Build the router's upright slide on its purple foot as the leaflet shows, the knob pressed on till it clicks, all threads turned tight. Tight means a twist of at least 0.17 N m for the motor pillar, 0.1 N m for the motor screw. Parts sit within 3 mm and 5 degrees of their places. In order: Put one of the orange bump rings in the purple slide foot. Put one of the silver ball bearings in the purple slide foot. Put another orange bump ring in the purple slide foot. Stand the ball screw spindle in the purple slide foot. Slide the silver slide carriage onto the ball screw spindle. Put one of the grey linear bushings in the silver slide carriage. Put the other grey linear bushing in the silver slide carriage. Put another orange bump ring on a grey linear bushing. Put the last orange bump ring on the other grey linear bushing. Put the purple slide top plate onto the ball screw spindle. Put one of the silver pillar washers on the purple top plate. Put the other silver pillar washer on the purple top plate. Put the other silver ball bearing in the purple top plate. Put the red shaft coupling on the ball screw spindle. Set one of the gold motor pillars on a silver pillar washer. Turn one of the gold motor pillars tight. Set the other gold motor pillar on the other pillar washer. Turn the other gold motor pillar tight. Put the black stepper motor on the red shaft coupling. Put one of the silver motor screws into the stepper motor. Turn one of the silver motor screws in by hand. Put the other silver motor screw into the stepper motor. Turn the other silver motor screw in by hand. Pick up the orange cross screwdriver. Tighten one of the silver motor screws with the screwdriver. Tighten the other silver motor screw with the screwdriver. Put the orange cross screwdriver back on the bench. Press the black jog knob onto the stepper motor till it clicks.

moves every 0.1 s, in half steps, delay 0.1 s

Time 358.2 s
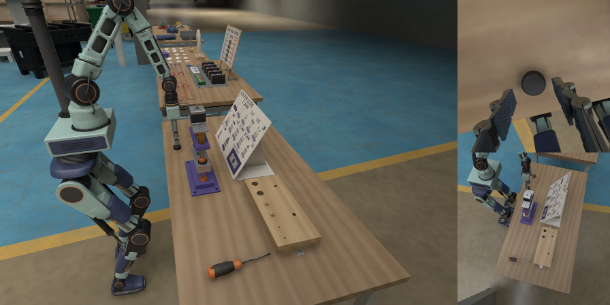C532 R436656541500600500525500403056e398506533

R500542500
R501546498
R500536500
R500520500
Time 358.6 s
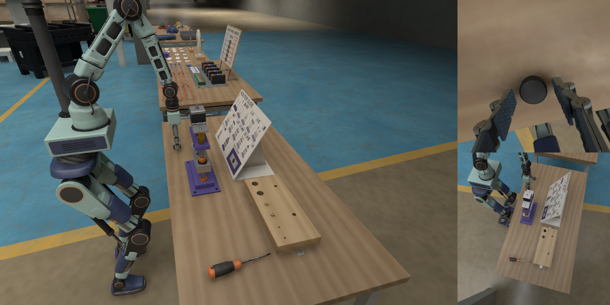C532 R436664541500600500525500403056e404511535

hold
hold
R500500500500500500470
hold
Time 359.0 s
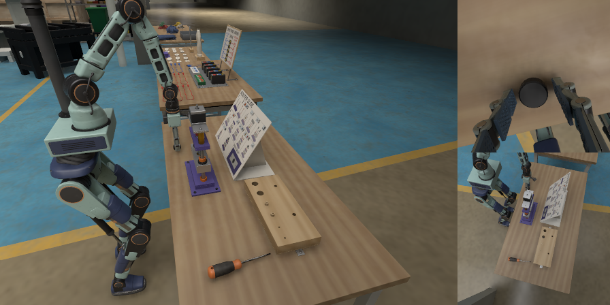C532 R436665541500600500525500403056e407513535

hold
hold
hold
hold
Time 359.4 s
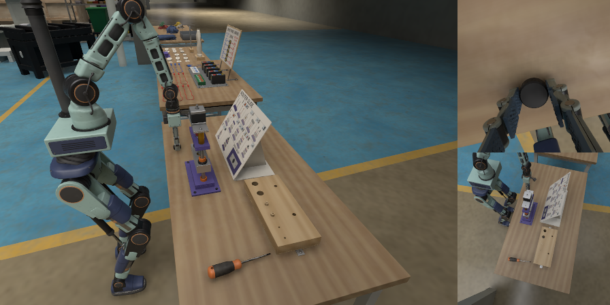C532 R436665541500600500525500403039e407513535

hold
hold
R500474500
R500444500
R501416498
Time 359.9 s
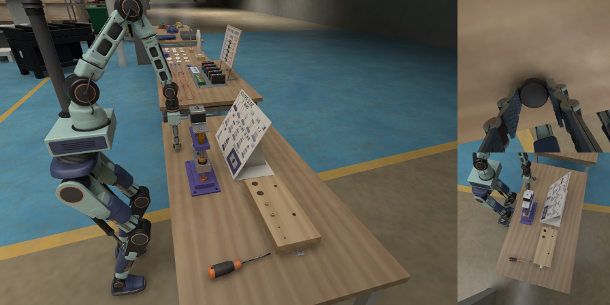C532 R436662541501600501525500403038e405511534

R503398495
R506392490
R508390486
R511390483
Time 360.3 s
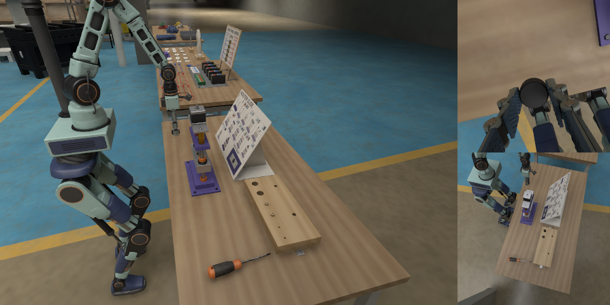C532 R437640539501600501525501403038e389499527

R515390476
R519396469
R524396465
R529400456
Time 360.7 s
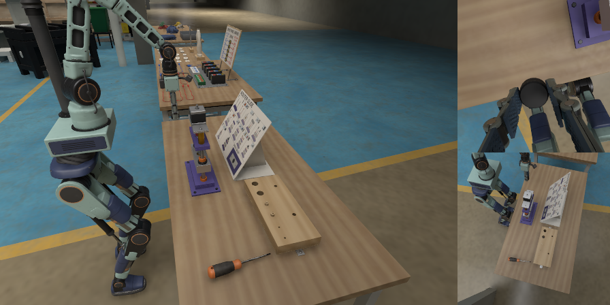C532 R440616534501600501525501403038e376491513

R533408449
R537414441
R543420435
R548432426
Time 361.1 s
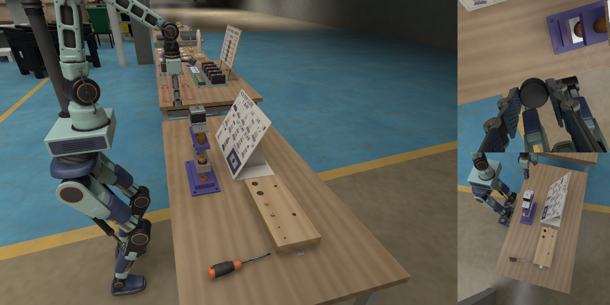C532 R447596522500600501525501403038e370489502

R552440419
R553450417
R554454415
R556460412e541508521
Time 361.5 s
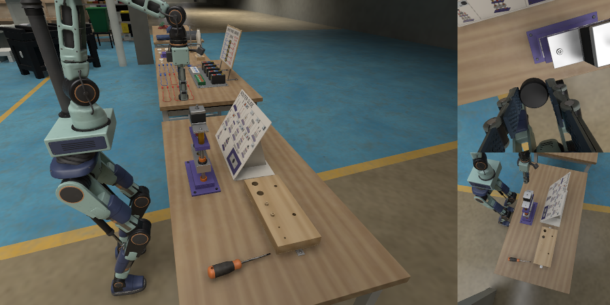C532 R457584505500600501525501403038e372489502

R557462410e551512524
R556472415
R551482421
R536500444
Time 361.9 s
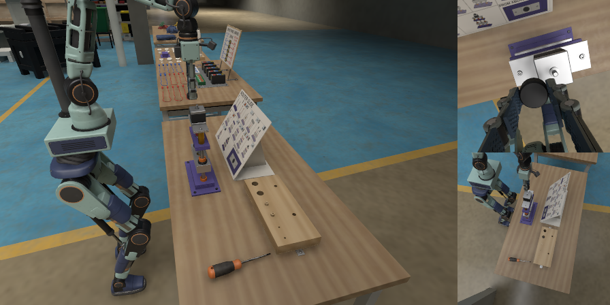C532 R468577488500600501525501403038e383492506

R519512469
R509510489
hold
hold
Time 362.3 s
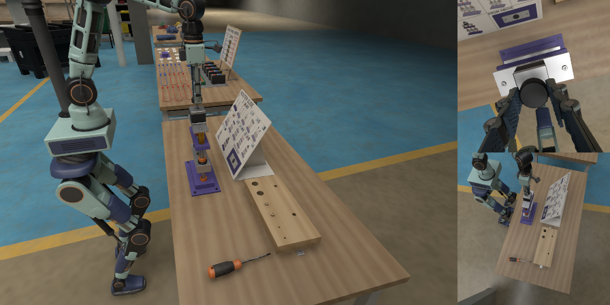C532 R473578480500600500525500403038e390494507

hold
R497508501
R497514501
R499516502
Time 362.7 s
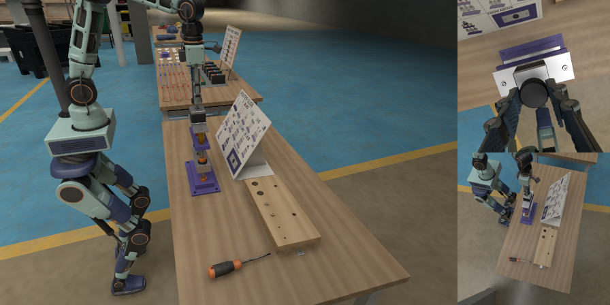C532 R473578480501600500525500403038e390494507

R500516500
R500518500
R500518500
R500512500
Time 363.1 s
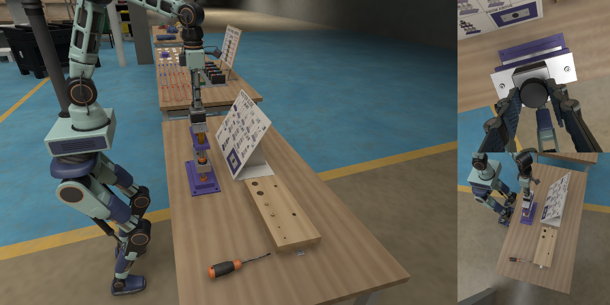C532 R472582480500600500525500403038e390494507

hold
hold
R500508500
R500512500
R500516500
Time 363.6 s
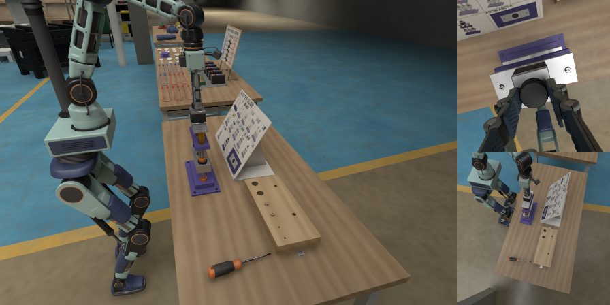C532 R473583480501600500525500403038e390495507

R500520500
R500522500
R500522500
hold
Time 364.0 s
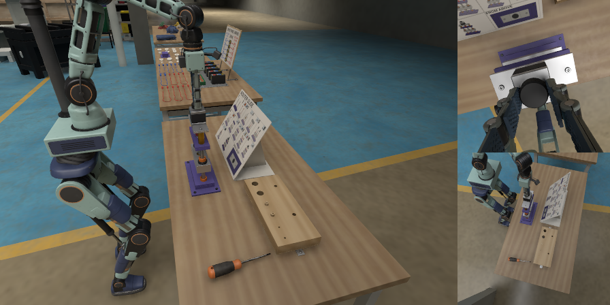C532 R472583480501600500525500403038e391495507

hold
R500518500500498500500
hold
hold
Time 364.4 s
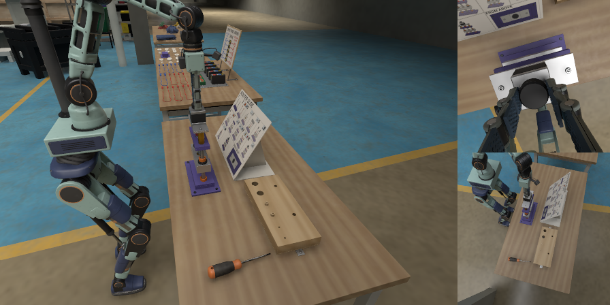C532 R472584480502600500525500403038e390495507

R500514500
R500510500
R500506500
R500500500
R500498500
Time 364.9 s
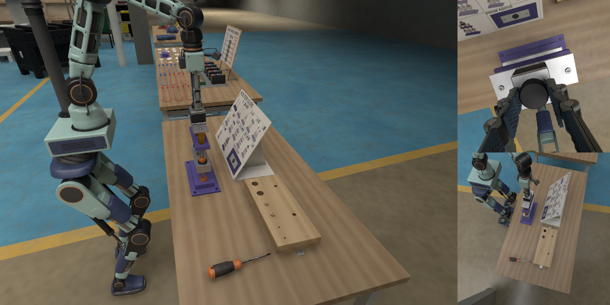C532 R472584480502600500525500403038e390494507

R500494500
hold
hold
R500494500500500500512
hold
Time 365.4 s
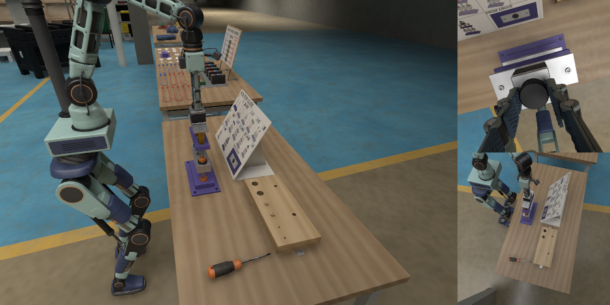C532 R473584480501600500525500403038e390494507

hold
hold
hold
hold
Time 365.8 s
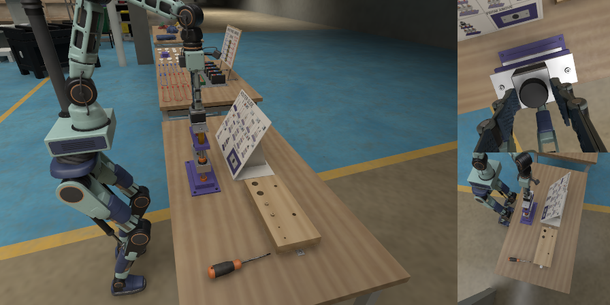C532 R473583480502600500525500403050e390494506

R500482500
R500460500
R500436500
R500426500
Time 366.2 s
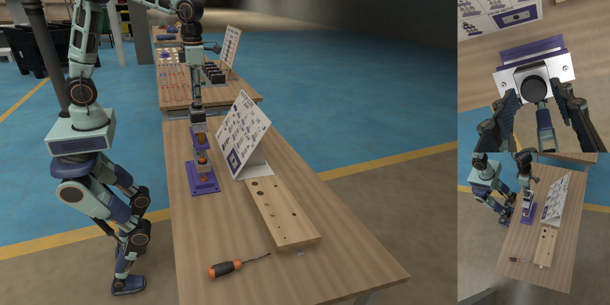C532 R472577480501600500525500403050e389494506

R498440499
R500462500
R500484500
hold
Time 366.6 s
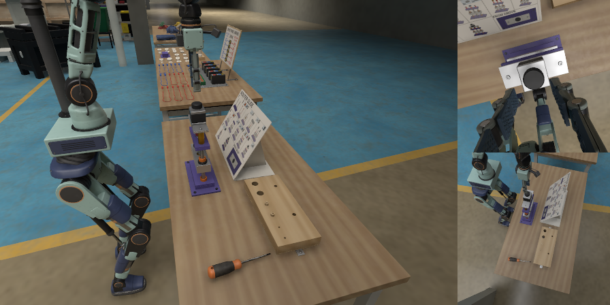C532 R472566480502600500525500403050e387493505

R500500500
hold
hold
hold
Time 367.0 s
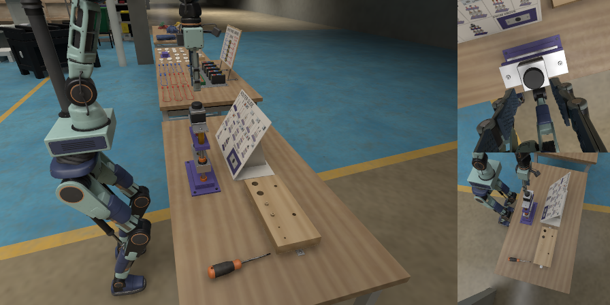C532 R472566480501600500525500403050e387493505

hold
hold
hold
hold
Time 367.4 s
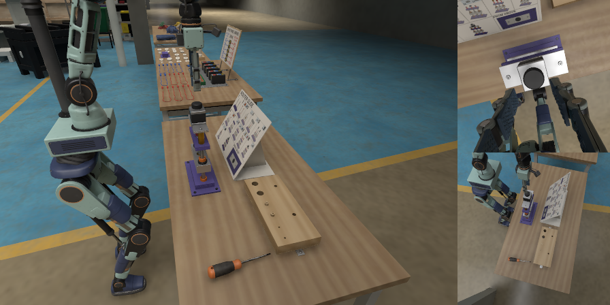C532 R472566480501600500525500403050e387493505

done
